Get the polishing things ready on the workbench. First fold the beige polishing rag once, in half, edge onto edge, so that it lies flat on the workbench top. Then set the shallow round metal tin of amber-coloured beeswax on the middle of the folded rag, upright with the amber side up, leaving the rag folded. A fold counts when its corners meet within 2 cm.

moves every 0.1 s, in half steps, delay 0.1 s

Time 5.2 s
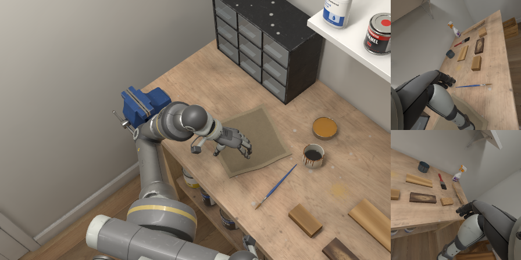C556 R524791322500600500599500489081t513490603i518589604m503590605r489590602l476588586e496757245 L496807425500600500401500511081t513510603i518411604m503410605r489410602l476412586e427821455

hold
R496490501e501500502 L498492501
R492472501499500498500e502502506 L494476500499500498500e518498504
R490454502499500496500e495496508 L492458501499500496500e531490508
R492446501e484484508 L494448500e527472509
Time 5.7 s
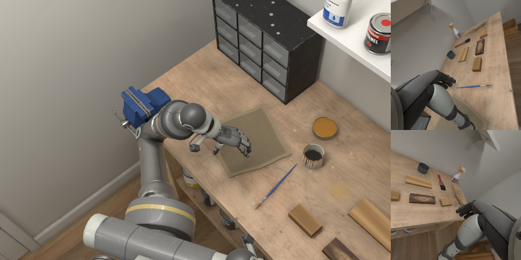C556 R523786322501600500599499489081t513490603i518589604m503590605r489590602l476588586e496757246 L495804425501600499401501511081t513510603i518411604m503410605r489410602l476412586e428821455

R497448499e479478506 L496448499e520458508
R506460498e481482505 L502456499e515458507
R513476500501500502500e485490505 L511470500501500502500e514468503
R513494500501500504500e488498502 L511488500501500504500e508482499
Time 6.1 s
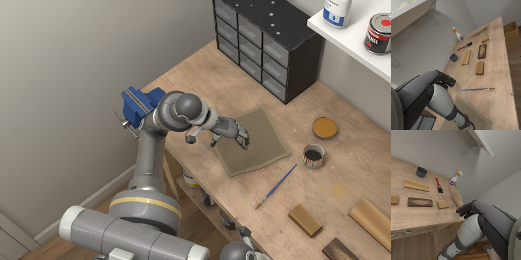C556 R523776322501600499599498489081t513490603i518589604m503590605r489590602l476588586e492753247 L495793426502600499401502511081t513510603i518411604m503410605r489410602l476412586e433813457

R506504500e496504499 L506500500e506496498
Le504504499
hold
hold
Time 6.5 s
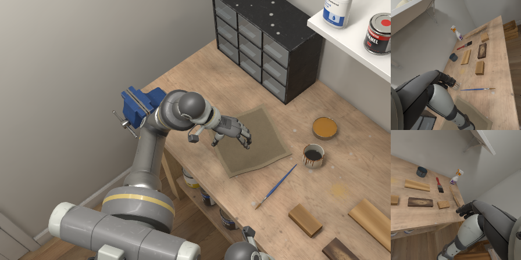C556 R525777322500600500599500489081t513490603i518589604m503590605r489590602l476588586e491753248 L496793426500600500401500511081t513510603i518411604m503410605r489410602l476412586e435811457

hold
hold
Li501500500r500509501l500502501
Lm501500500r500536496l502520506
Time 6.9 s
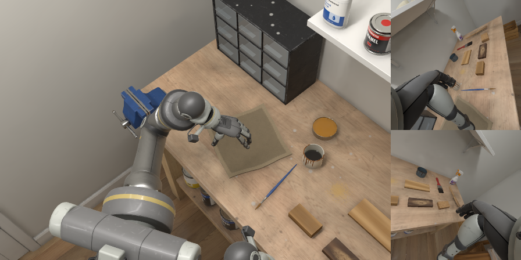C556 R524776322500600500599500489081t513490603i518589604m503590605r489590602l476588586e491753248 L496792426500600500401500511081t513510603i518411604m503410605r489412602l476413586e435811457

R500498500 Li502500500m502500500r502554473l505545497
Lr502545457l506552474
Lr502522461l504534460
Ll502512467
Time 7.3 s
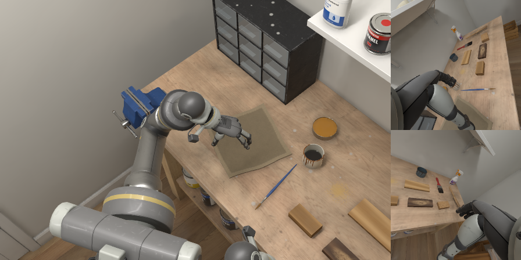C556 R524776322500600500599500489081t513490603i518589604m503590605r489590602l476588586e491753248 L496792426500600500401500511081t513510603i520411604m505411605r491466570l481464575e435811457

Ll500501486
Li500502501r500499496l500499495
L505508513500498500500t500497501i500506501m500504500e487502498
L510522535500494500500t500493501i500510501m500507500e473508497
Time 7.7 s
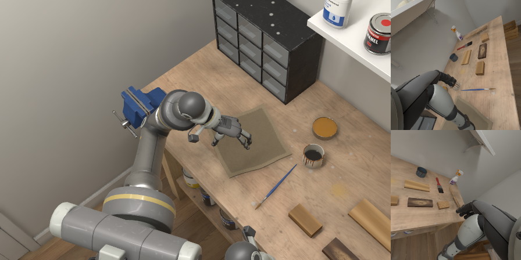C556 R524776322500600500599500489081t513490603i518589604m503590605r489590602l476588586e491753248 L496792426500600500401500511081t513511603i520412605m505411605r491466557l482468551e435811457

L516534556500490500500t500490501i500511500m500510500e458512496
L523544570500488500500t500489501i500511500m500511500e463518492
L525548580500488500500t500489500i500510500m500511500e471524489
L523552585502486499500t500489500i500511500m500511500e479524489
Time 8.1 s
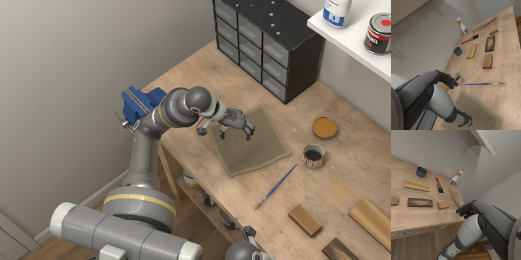C556 R525776322500600500599500489081t513490603i518589604m503590605r489590602l476588586e490753248 L500800439500600500400500504063t513499605i520426605m505422605r491466556l482467550e428814456

L526554584502486499500t500490500i500511500m500511500e479520490
L528552583500486500500t500490500i500505500m500512500
L526550584500486500500t500491500i500504500m500505500
L525552587502486499500t500497500i500502500m500505500
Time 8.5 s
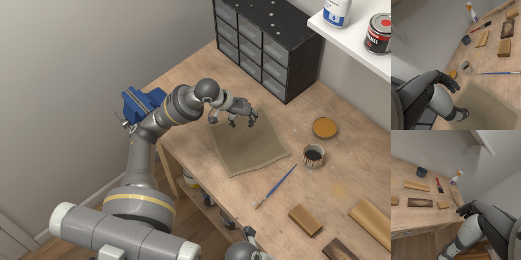C556 R524776322500600500599500489081t513490603i518589604m503590605r489590602l476588586e490753248 L507813460500600499400500492037t513486605i520437606m505437605r491466556l482467550e424818454

L525554587502486499500t500497500
L526552584501486497500t500498499i500502499r500500499e512508498
L526550584501486497500t500491498i500505499m500505499r500500498l500500499
L526552584500486500500t500499500i500501500m500501500r500500499l501500500
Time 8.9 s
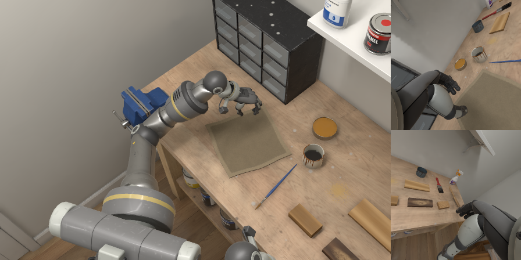C556 R524776322500600500599500489081t513490603i518589604m503590605r489590602l476588586e490753248 L513825478500600500402500482029t513482604i520440605m505440605r491466555l482467550e426819453

L526552584500486500500m500499500
L527548582502486499500i500498501r500500501l500500501
L524546577502486499500
L523540568502488499500i500499500
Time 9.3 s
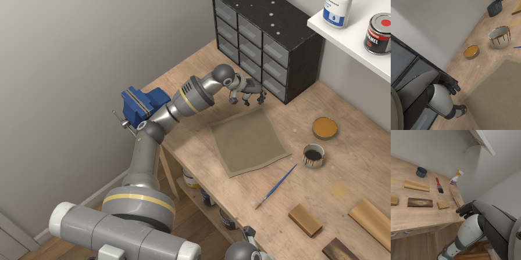C556 R524776322500600500599500489081t513490603i518589604m503590605r489590602l476588586e490753248 L518835494500600500404500473030t513482605i520440606m505439605r491466555l482467550e430817455

L518534555502490499500
L514526544501492497500
L508516529
L505506513500498500500
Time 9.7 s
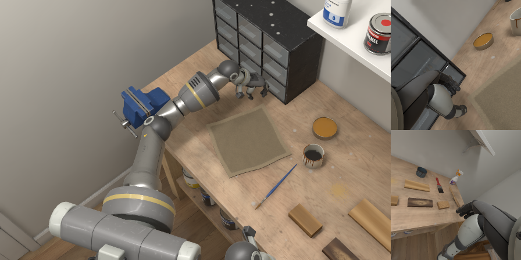C556 R524776322500600500599500489081t513490603i518589604m503590605r489590602l476588586e490753248 L521842506501600500406501466031t513482605i520439605m505439605r491466556l482467550e435813456

hold
hold
L501506497
L505526490500492500500
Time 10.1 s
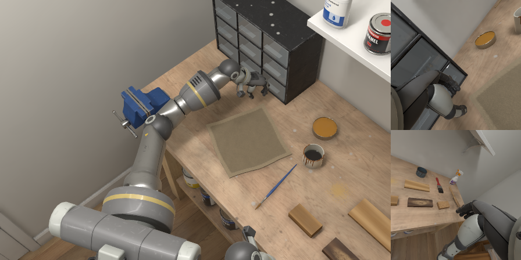C556 R524776322500600500599500489081t513490603i518589604m503590605r489590602l476588586e490753248 L522842506500600500406500466031t513482605i520439605m505439605r491466556l482467550e437812456

L508548482500484500500
L508556482500486500500e489520493
L506554487500490500500e492512496
L504544492e496512495
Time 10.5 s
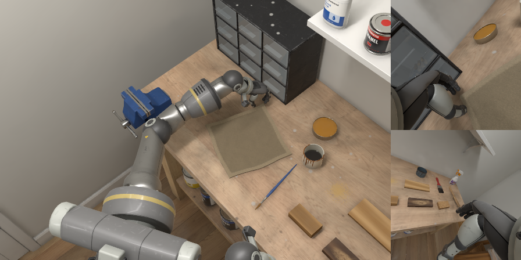C556 R524776322500600500599500489081t513490603i518589604m503590605r489590602l476588586e490753248 L523852503500600500409500458031t513482605i520439605m505439605r491466556l482467550e435815455

L501532497500498500500
L500516500
hold
hold
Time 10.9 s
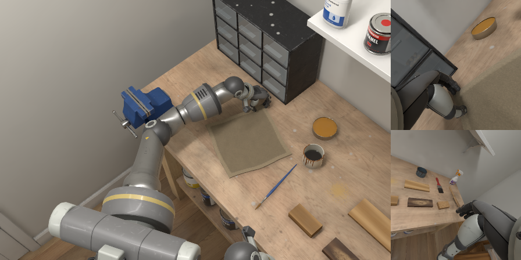C556 R524776322500600500599500489081t513490603i518589604m503590605r489590602l476588586e490753248 L524857503500600501410501456031t512483605i520439605m505439605r491466556l482467550e435817454

hold
L497506499t500498500i500502500m500501500
L495506498t500494500i500505500m500504500
L493506498
L493506498i500505500m500504500
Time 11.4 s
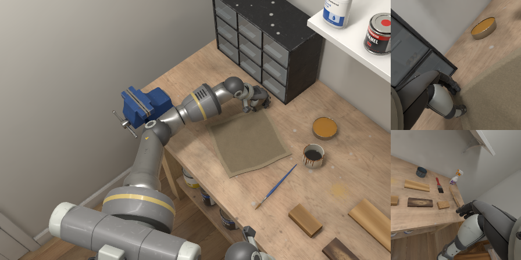C556 R524776322500600500599500489081t513490603i518589604m503590605r489590602l476588586e490753248 L523857502500600501410501456027t512481605i520442605m505441605r491466556l482467550e434817454

L495508498t500495500i500505500m500504500
L495508498t500495500i500505500m500504500
L493506498i500505500m500504501
L493508498t501494500i500505500m500504501
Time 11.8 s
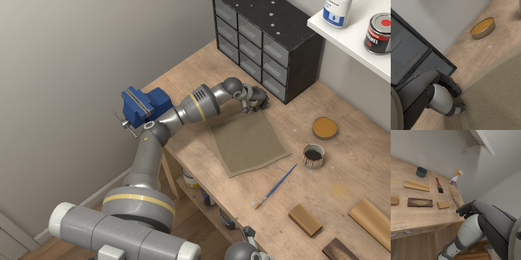C556 R524776322500600500599500489081t513490603i518589604m503590605r489590602l476588586e490753248 L522857502500600501410501456017t512476605i520447605m505446605r491466556l482467550e433818454

L493508498t500494500i500505500m500505500
L493508498i500506500m500505500
L493508498t500494500i500506500m500505500
L495508498t500493499i500506499m500505500
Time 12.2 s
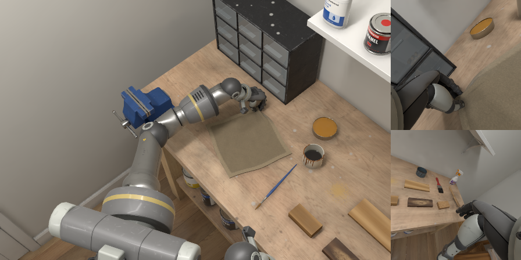C556 R524776322500600500599500489081t513490603i518589604m503590605r489590602l476588586e490753248 L521857501500600501410501456007t512471605i520453606m505451605r491466556l482467550e432819454

L495508498t500493500i500507499m500505500
L497506497t501494499i500507498m500506499
L499492492506500504500t501497499m500505499
L505476483512500509500t501489497i498505498m499505498r500500499
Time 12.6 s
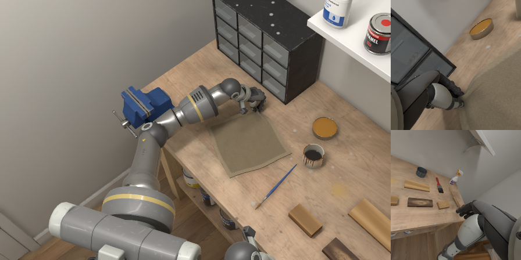C556 R524776322500600500599500489081t513490603i518589604m503590605r489590602l476588586e490753248 L521856501500600501410501456002t512470606i521456606m506454606r491466556l482467550e431819454

L512456470519502510500t502482494i497507497m499507496r500500497l501500498
L516444462525504510500t502477492i496509496m499508495
L520448456529508511500
L524458455530510512500r500500498l501500498
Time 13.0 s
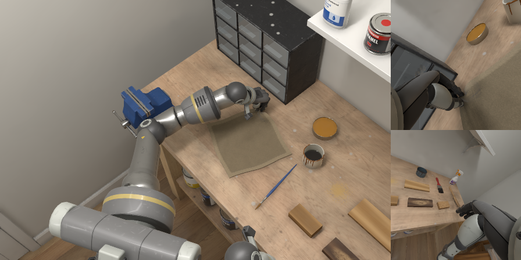C556 R524776322500600500599500489081t513490603i518589604m503590605r489590602l476588586e490753248 L523847494493598517409501458000t512469606i521457606m505456605r492466553l482467548e431816455

L526466454530512512500r500500498
L526472454530512512500r500500498l500500498
L525480453530512512500r500500498l500500498
L527486452529512511500r500500498
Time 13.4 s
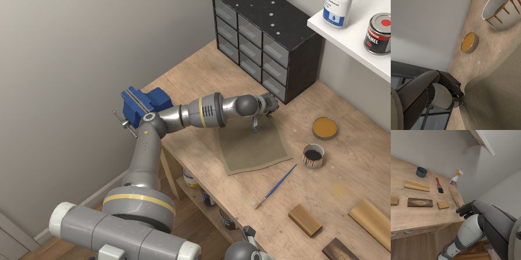C556 R524776322500600500599500489081t513490603i518589604m503590605r489590602l476588586e490753248 L529839485487591540406501466000t512469606i520456606m505456605r492466551l482467546e434810457

L528498447529512511500r500500498l500500498
L531512444530510512500r500499498
L530532442529506511500l500499498
L527546445526502508500r500499498e589382493
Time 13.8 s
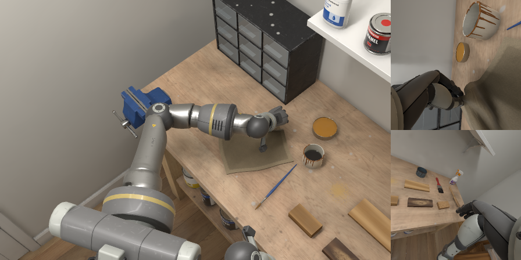C556 R524776322500600500599500489081t513490603i518589604m503590605r489590602l476588586e490753248 L535840474484578561403500474000t512469606i520456606m505456605r492466549l482467544e441800459

L522550454522500507500e602384476
L519546459519500506500r500499499l500499499e600420466
L515536465514500503500e581458466
L512526474510500503500e558480473
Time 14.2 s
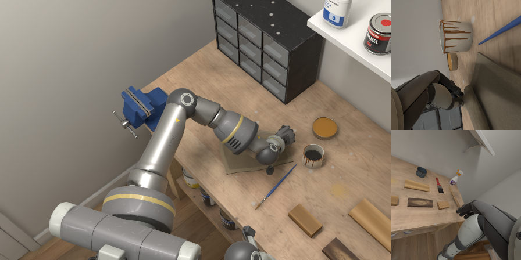C556 R524776322500600500599500489081t513490603i518589604m503590605r489590602l476588586e490753248 L539850465481565573403500475000t512468606i520456606m505456605r492465547l482465543e462778454

L508514487r499499500e529492485
Le509496495
hold
hold
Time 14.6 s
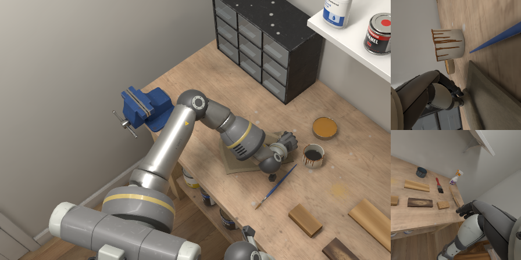C556 R524776322500600500599500489081t513490603i518589604m503590605r489590602l476588586e490753248 L540852462480563575403500475000t512468606i520456606m505456605r491464547l482465543e470775450

L506496487496514499500
L510492475491526499500
L509496471490528497500
L506504476493524498500
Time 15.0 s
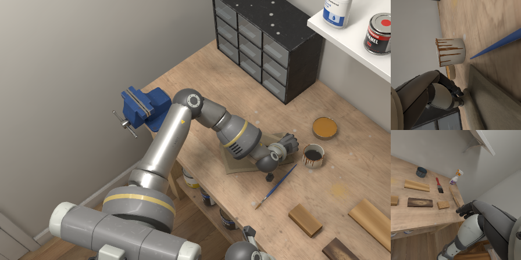C556 R524776322500600500599500489081t513490603i518589604m503590605r489590602l476588586e490753248 L542851459490566574401500486000t512468606i520456606m505456605r491464547l482465543e466775452

L504506488496514499500i497510496
hold
hold
hold
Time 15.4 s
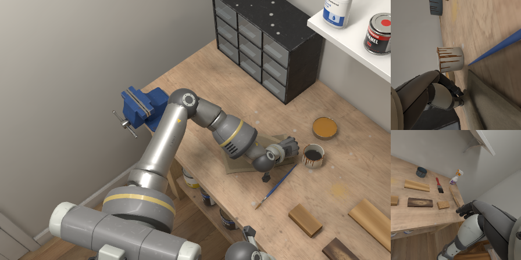C556 R524776322500600500599500489081t513490603i518589604m503590605r489590602l476588586e490753248 L543852456496568573400500495000t512468606i520456606m505456605r491464547l482465543e462777454

L502500499t502481493
L504500501t502488495i499504498m500502497r500500501l500500501
L504500501t501503499i500492500m500491500r501503503l501502504
Lt501513499i500484500m500484500r501502507l500501505
L503500501t501515499i500483499m500484500l501502506
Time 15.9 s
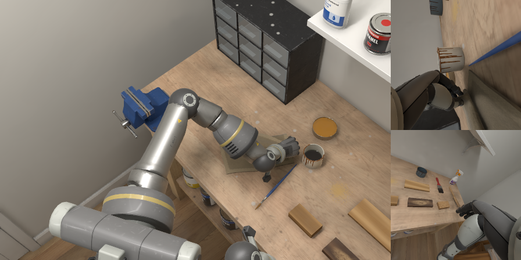C556 R524776322500600500599500489081t513490603i518589604m503590605r489590602l476588586e490753248 L543852456496568573400500495004t512469605i520452606m505451605r492466549l482466545e463777454

L504500501t500513500m500490500r500500504
L504500501t500506500i500496499
L504500501r500500501
hold
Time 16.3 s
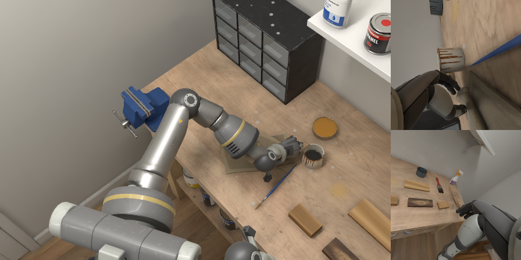C556 R524776322500600500599500489081t513490603i518589604m503590605r489590602l476588586e490753248 L544852456496568573400500495032t513483604i520438605m505439605r492466554l482467550e464776453

L502498499
L499486496491500499500
L494472494483500500500
L483464495475504501500
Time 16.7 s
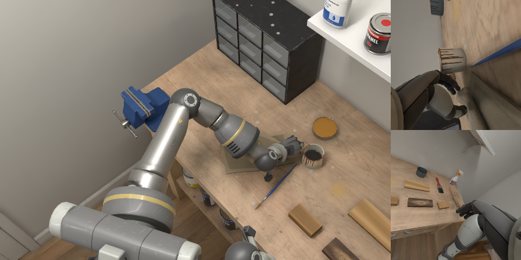C556 R525776322500600500599500489081t513490603i518589604m503590605r489590602l476588586e490753248 L544851456496570571400500495032t513483605i520439605m505439605r492466555l482467550e463777454

L478462497469508503500
L472470504469514503500e397646514
L466478517472520504500
L458490532475524507500
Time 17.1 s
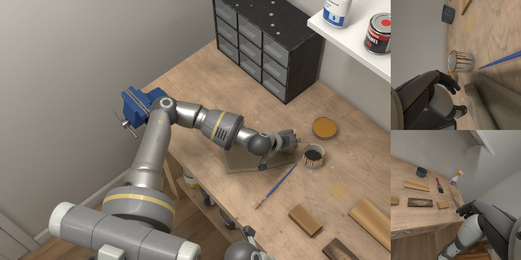C556 R524776322500600500599500489081t513490603i518589604m503590605r489590602l476588586e490753248 L540844455499584555400498501032t513483605i520439605m505439605r492466555l482467550e444796459

L456494542477528508500
L454498544479530508500
L457500545481528507500
L458502543482528509500
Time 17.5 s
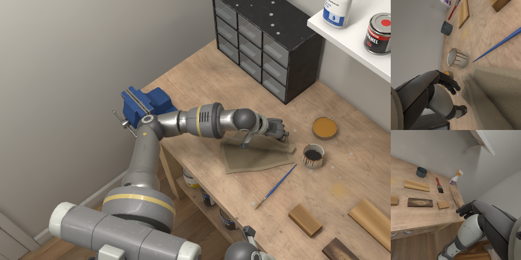C556 R524776322500600500599500489081t513490603i518589604m503590605r489590602l476588586e490753248 L531842463504592538402495521032t513483605i520439605m505439605r492466555l482467550e430813456

L458502543480528509500
L458500543479528508500
L458500543479530508500
L458500543479530508500
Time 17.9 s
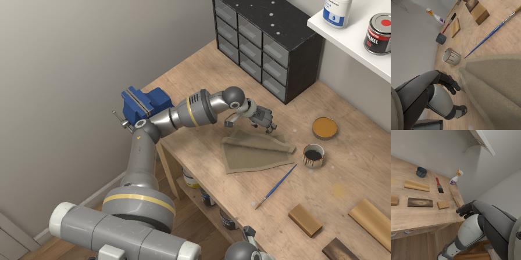C556 R524776322500600500599500489081t513490603i518589604m503590605r489590602l476588586e490753248 L522842472505597523409495542032t513483605i520439605m505439605r492466555l482467550e427816455

L459500540481528507500
L464500536484524508500
L469500532486520507500
L474502527487518505500
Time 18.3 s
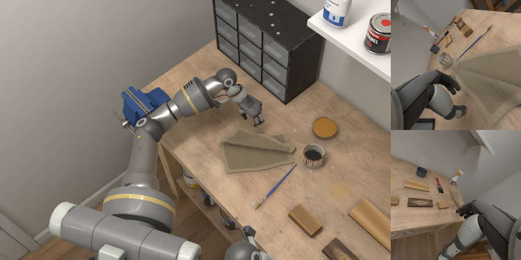C556 R524776322500600500599500489081t513490603i518589604m503590605r489590602l476588586e490753248 L513843480503600507420498560032t513483605i520439605m505439605r492466555l482467550e429814456

L480500520491514503500
L490500512
hold
hold
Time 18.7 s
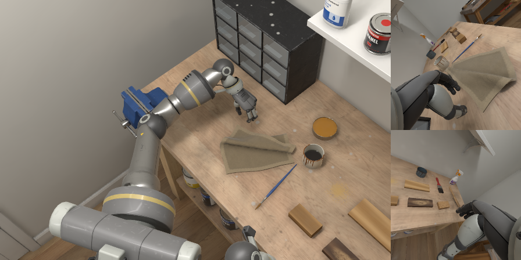C556 R524776322500600500599500489081t513490603i518589604m503590605r489590602l476588586e490753248 L508843484501600500427500568032t513483605i520439605m505439605r492466555l482467550e432811457

L500500500500500500500
L499502498
L494512494500492500500
L489526487500484500500
L485534482500480500500
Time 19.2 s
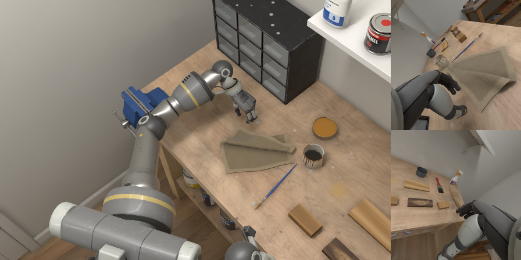C556 R524776322500600500599500489081t513490603i518589604m503590605r489590602l476588586e490753248 L508845483500600500424500565032t513483605i520439605m505439605r492466555l482467550e431812456

L485538482500480500500
L486542486500482500500
L492540490500488500500e477518489
L496534495
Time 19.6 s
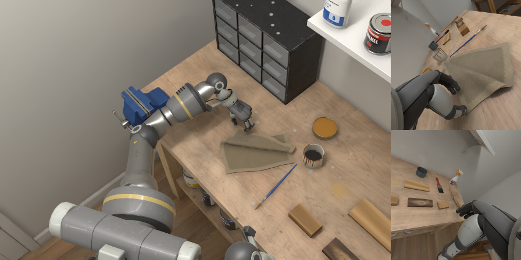C556 R524776322500600500599500489081t513490603i518589604m503590605r489590602l476588586e490753248 L505853480500600500416500554032t513483605i520439605m505439605r492466555l482467550e423820453

L497526499500498500500
L500516500
hold
Lt500499500i500500501m500500501
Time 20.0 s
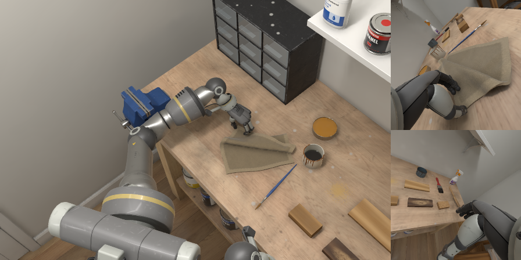C556 R524776322500600500599500489081t513490603i518589604m503590605r489590602l476588586e490753248 L504857479501600500415500553031t513483605i520439605m505439605r492466555l482467550e422822452

hold
Lt500498500m500501501
L500506500t500494500i500503500m500504500
L502506499i500505500m500505500
L504506499t500495500i500505500m500505500
L504506499t500495500i500505500m500505500
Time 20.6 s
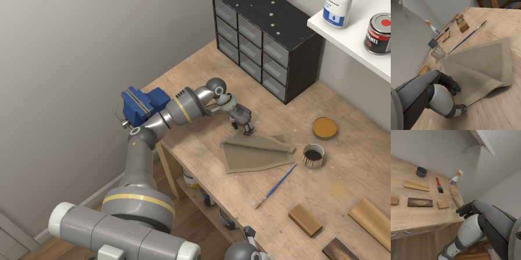C556 R524776322500600500599500489081t513490603i518589604m503590605r489590602l476588586e490753248 L505857479501600500415501553025t513479605i520442605m505442605r492466555l482467550e422822452

L504506499t500496500i500506500m500505500
L504506499t500496500m500505500
L504506499t500495500i500506500m500505500
L504506499t500495500i500506500m500505500
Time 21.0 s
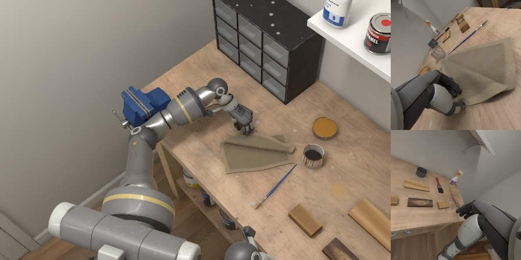C556 R524776322500600500599500489081t513490603i518589604m503590605r489590602l476588586e490753248 L506857479501600500415501553015t513475605i520448606m505448605r492466555l482467550e423822452

L504506499t500495500i500506500m500505500
L503508497t500495500i500506500m500505500
L503508497t500494500i500507500m500506500
Lt500497499i500507499m500506500
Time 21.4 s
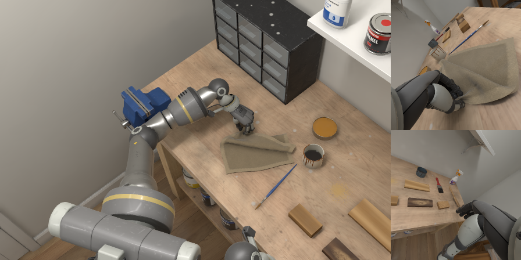C556 R524776322500600500599500489081t513490603i518589604m503590605r489590602l476588586e490753248 L507857478501600500415501553007t513472605i520454606m506452606r492466555l482467550e423821452

L502508499i500506498m500507499
L502506499t501491498i499504499m499503499
L504492492503498501500t501485496i498505498m499504497r500500499l500500499
L506474483508494499500t502479494i497507497m499506496r500500497l500500498
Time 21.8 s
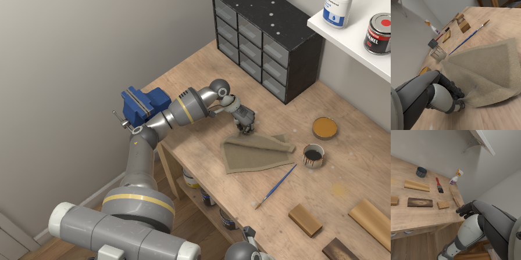C556 R524776322500600500599500489081t513490603i518589604m503590605r489590602l476588586e490753248 L508857478501600500415500553003t512473605i521459605m506457606r492466555l482467550e423821452

L511458471518488496500t502479493i496509497
L509454461524482496500m499508496l501500498
L505460456526480495500r500500498l501499498
L501468457528480494500t503480493r500500498
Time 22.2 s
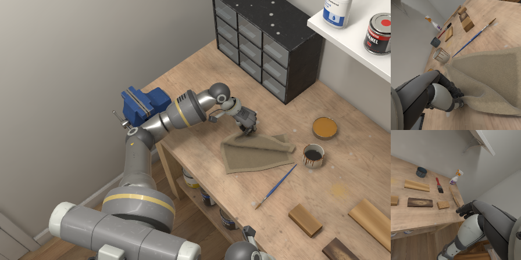C556 R524776322500600500599500489081t513490603i518589604m503590605r489590602l476588586e490753248 L509849472502599512411496545001t511470605i520458605m505456606r492466552l482467548e419822451

L498476458528478496500r500500498l500500498
L498482458528478494500r499500498l500500498
L496488459528480494500r499500498
L494492460528480496500r500499498l500499498
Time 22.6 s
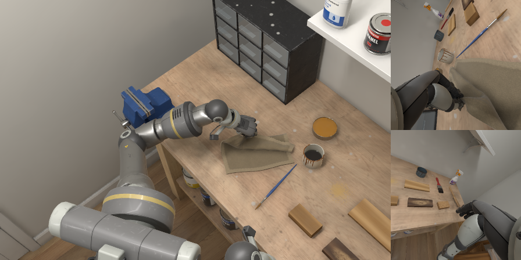C556 R524776322500600500599500489081t513490603i518589604m503590605r489590602l476588586e490753248 L509843464503594534404492528000t510471605i519459605m504456606r492466550l483467545e413823450

L493496462528478496500
L491502463528478494500
L489506464528480494500r500499499l500499499e498498501
L487510464528480496500
